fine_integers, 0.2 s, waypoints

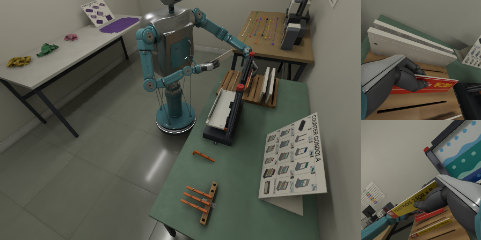R 407 89 995, 2 100 -5, 99 -1 17, 0, tips 15 38 124, 24 53 125, 6 52 125. L 576 347 821, 18 -89 -42, -84 -37 41, 0, tips 15 -39 125, 24 -53 126, 7 -54 125. Base. Camera 1013 -859 1600, -50 45 -74, 72 70 -5
40725,8924,99539,-11773,-13604,-13208,0,1521,3768,12414,2384,5268,12542,552,5225,12525,57604,34679,82079,18980,-9185,8118,0,1497,-3856,12450,2425,-5286,12571,657,-5352,12519,0,0,0

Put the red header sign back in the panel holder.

41608,11494,100481,-12313,-12538,-12835,0,1704,5554,11722,2232,4536,12250,524,4500,12130,57594,34677,82100,18970,-9184,8122,0,1722,-5775,11729,2189,-4420,12223,561,-4484,12056,0,-3,0
